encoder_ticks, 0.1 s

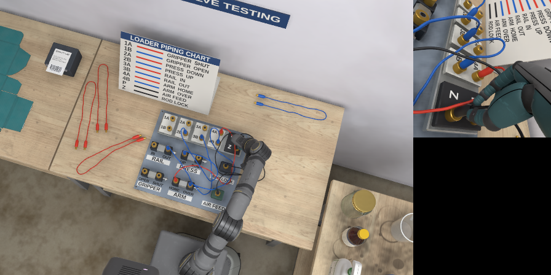R joints 24 35 16 74 29 58 -86, 584 -16 90, 7 -5 -100, 50 87 0, 1, tips 12 29 104, 13 50 105, 5 37 59. Torso joints 495. Base. Camera 30 -19 1957, 28 7 -96, 29 -96 2
2317,2448,2232,2893,2373,2711,1071,1,12,29,104,13,50,105,5,37,59,495,0,0,2048

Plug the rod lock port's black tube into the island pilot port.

2324,2380,2241,2950,2385,2707,1075,8,12,24,104,12,53,105,5,36,62,495,0,0,2048
